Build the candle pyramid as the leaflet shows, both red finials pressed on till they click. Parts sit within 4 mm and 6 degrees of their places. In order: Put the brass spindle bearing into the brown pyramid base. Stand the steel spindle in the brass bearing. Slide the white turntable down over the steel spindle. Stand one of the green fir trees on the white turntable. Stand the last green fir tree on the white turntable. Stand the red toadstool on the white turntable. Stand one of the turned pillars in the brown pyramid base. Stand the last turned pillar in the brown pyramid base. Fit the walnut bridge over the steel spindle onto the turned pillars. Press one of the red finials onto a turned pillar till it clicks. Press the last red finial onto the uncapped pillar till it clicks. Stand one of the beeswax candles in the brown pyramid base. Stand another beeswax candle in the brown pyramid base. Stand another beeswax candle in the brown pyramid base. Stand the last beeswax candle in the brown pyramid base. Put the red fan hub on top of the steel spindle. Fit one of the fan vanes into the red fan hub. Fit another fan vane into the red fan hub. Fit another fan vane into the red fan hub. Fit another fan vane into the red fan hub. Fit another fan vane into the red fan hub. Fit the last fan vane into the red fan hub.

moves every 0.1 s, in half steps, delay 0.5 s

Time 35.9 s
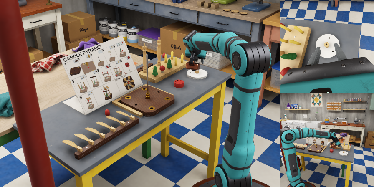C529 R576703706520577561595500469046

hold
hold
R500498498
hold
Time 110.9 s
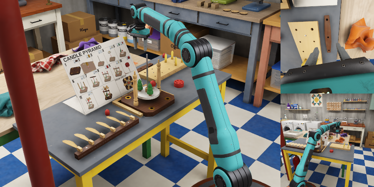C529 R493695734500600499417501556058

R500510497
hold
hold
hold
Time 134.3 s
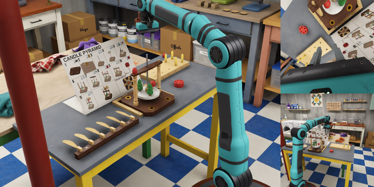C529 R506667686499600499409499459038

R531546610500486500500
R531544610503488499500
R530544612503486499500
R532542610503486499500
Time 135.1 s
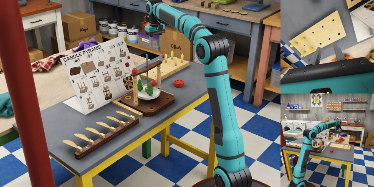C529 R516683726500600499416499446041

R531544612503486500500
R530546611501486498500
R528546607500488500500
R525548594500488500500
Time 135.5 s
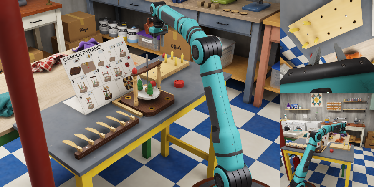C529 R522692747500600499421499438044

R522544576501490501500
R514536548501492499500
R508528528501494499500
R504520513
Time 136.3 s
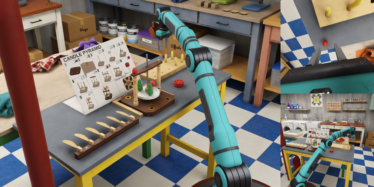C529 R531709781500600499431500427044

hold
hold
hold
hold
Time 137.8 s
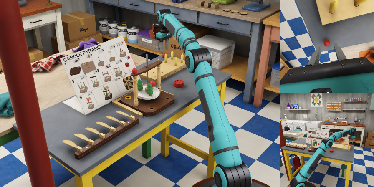C529 R531712782499600500432500426044

R500514497
R500508497
R500504497
hold
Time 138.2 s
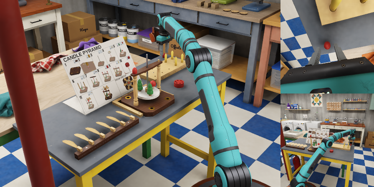C529 R531720783499600500432500426044

hold
R500496497500500500460
R500496497500500500460
R500496497500500500461
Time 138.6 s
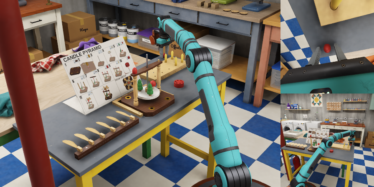C529 R531723782499600500432500426044

hold
R500494497
R500476497
R500456497
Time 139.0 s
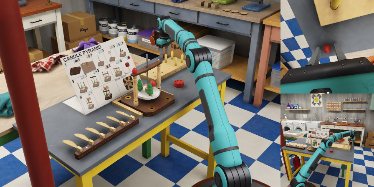C529 R531723783499600500432500426028

R500446497
R500450492
R498452474
R495446450
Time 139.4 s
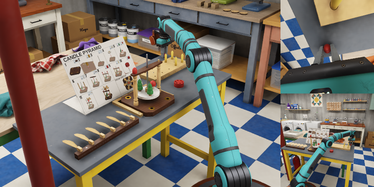C529 R531722783500600500432499426022

R492438420
R490436398
R489440385
R488444381
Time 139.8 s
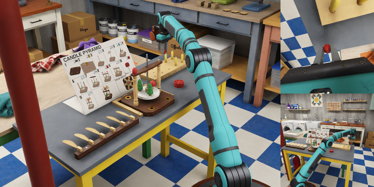C529 R531712780499600500432499426022

R488446381
R488446381
R488446381
R488446381499498499500
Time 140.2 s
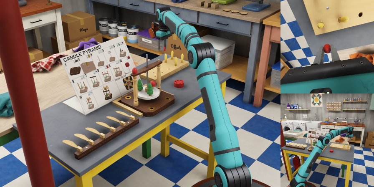C529 R529703765500600500432500426022

R488448381
R487448379
R489446381
R489446380
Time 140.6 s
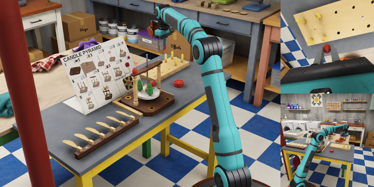C529 R527694743500600500432500426022

R489446380
R489448380
R488446379
R488448382
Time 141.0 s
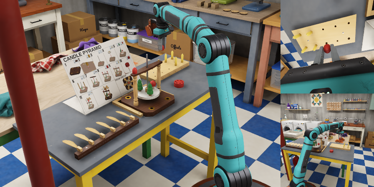C529 R525684722500600500433500426022

R486448380
R489448380
R489446380
R489448380
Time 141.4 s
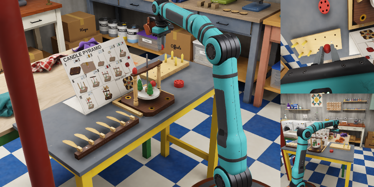C529 R523674697500600500433500426022

R488448382
R488452382
R490462393
R493476409
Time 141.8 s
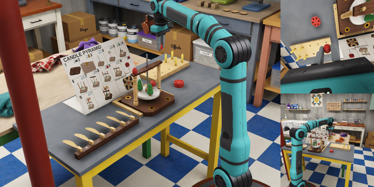C529 R521666679500600500433500426022

R496500442
R497518470
R499530490
R500530497
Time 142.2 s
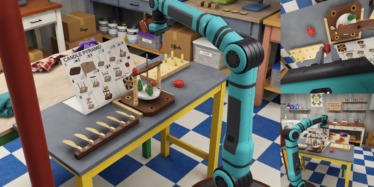C529 R518658657500600500433500426022

R501524499
R501516499
R501508499
hold
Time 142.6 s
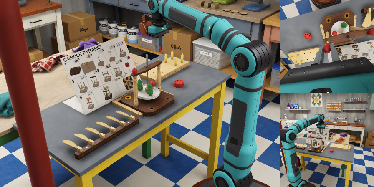C529 R518661650500600499433500426022

hold
hold
hold
hold
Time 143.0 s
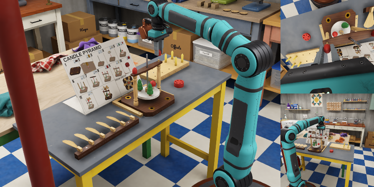C529 R518664650500600499433500426022

R501498499
hold
R503500500
hold
R501498499
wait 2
R500514497
R499528499501502501500
R499532499
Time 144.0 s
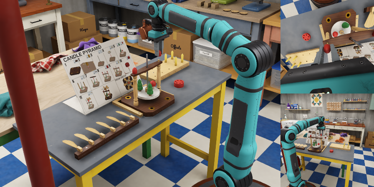C529 R518664650500600500433500426022

R500522497
R500518497
R501516499
R501516499
R501516499
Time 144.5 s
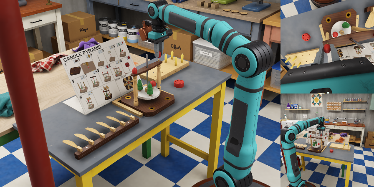C529 R517667650500600500433500426022

R501516499
R501520499
hold
hold
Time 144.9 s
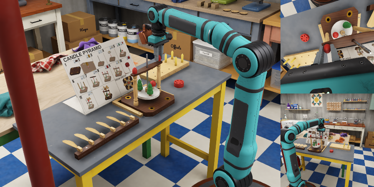C529 R517671650500600500432500426022

R499506499
R501500499
R501494499
R501488499
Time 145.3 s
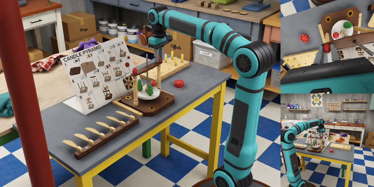C529 R518673650499600500432500426022

hold
hold
hold
R501500499
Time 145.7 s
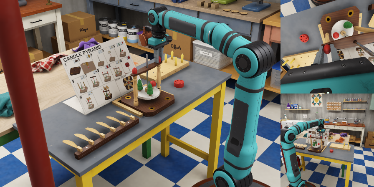C529 R517673650500600500432500426022

R501502499
R501504499
R500504497
hold
R500498497500500500513
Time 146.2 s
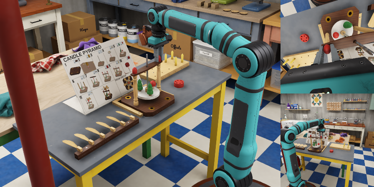C529 R517672650500600500432500426022

R501498499
hold
hold
R501494499
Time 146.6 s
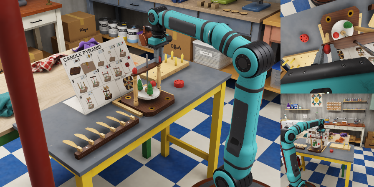C529 R517673650500600500432500426022

R501476499
R501454499
R500440497501500501500
R501438499503500503500
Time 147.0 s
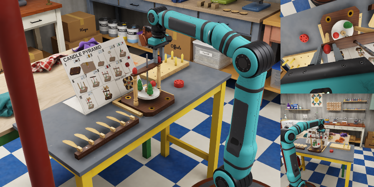C529 R517673650500600500432500426035

R505450509507500507500
R512468525509500510500
R526496555514500515500
R535520582516500518500
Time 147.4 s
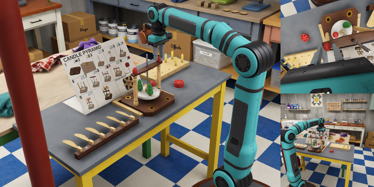C529 R517667650500600500432500426035

R545540600519500521500
R548550605519500521500
R551554605520500519500
R551554606520500519500
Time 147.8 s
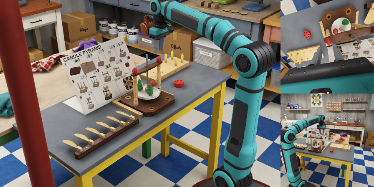C529 R520661657492599507432500426035

R549554604520500519500
R549554604520500519500
R549554604520500519500
R550554606522500521500
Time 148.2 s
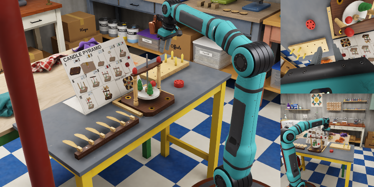C529 R528670676480596518433499426035

R550552606522500521500
R549552604520500519500
R549552604520502519500
R546554601520502519500
